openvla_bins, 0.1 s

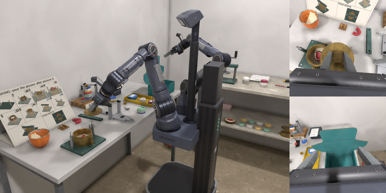R 190 -329 1838, -70 39 60, 52 -30 80, 110. L -279 62 1262, -60 65 47, 32 -34 88, 31. Base. Camera 677, -1 -94 -35

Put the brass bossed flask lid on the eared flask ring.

128 128 128 128 128 128 255 119 136 117 127 120 125 36 128 128 128
